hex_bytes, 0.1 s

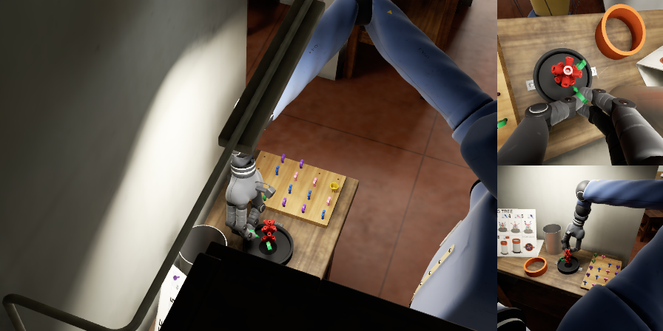R 24 1589 1083, 8 95 -31, -60 -20 -77, 0, tips 0 -4 175, 15 7 177, -15 4 175. Camera 1655, 1 78 63, 100 -2 0

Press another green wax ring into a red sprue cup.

8037FC806800800800FFF800800800800800800800800800
